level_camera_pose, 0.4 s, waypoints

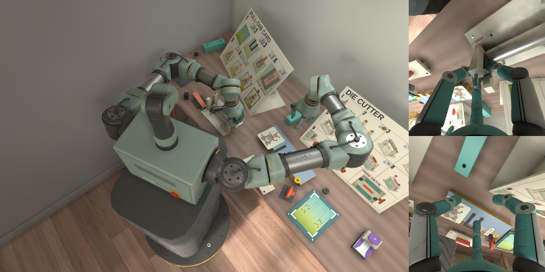R 417 980 622, 0 100 0, 54 0 -84, 66, tips 0 -41 146, 36 21 147, -35 20 147. L 131 1034 651, 17 98 -7, -58 15 80, 15, tips 0 31 149, 7 -4 146, -6 -4 146. Base. Camera 1110, -1 87 49, 100 1 0
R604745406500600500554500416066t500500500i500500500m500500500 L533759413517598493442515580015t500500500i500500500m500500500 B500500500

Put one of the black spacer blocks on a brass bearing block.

Rm500501500 L533760413517598493442515580001t500496499i497502498m502502499
